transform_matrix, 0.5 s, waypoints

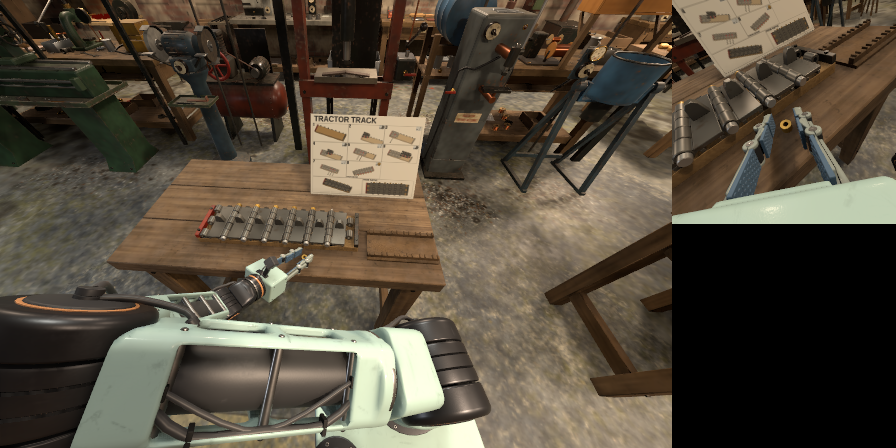R 380 208 26, 70 -56 -45, -62 -78 0, 34. Base. Camera -3 129 641, 64 -5 -77, -8 -100 0
matrix: 0.351 -0.624 0.698 0.380 -0.280 -0.781 -0.558 0.208 0.894 0.001 -0.449 0.026; gripper: 0.034
base: 0.000 0.000 0.000

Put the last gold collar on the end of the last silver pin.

matrix: 0.352 -0.623 0.698 0.380 -0.281 -0.782 -0.556 0.209 0.893 0.000 -0.450 0.023; gripper: 0.000
